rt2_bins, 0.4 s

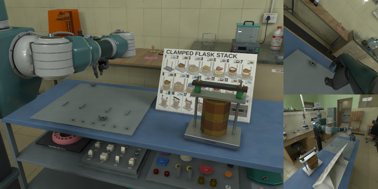R 680 46 950, -1 -1 -100, 100 -1 -1, 18, tips 15 23 124, 15 70 125, 6 43 74, -10 40 66, -22 39 60. Base. Camera -450 -585 1397, 86 29 -41, 31 -95 -2

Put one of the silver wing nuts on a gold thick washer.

0 148 169 98 130 127 131 206 128 128 128 128 128 128 128 128 128 128 128 128 128 128 128 128 128 128
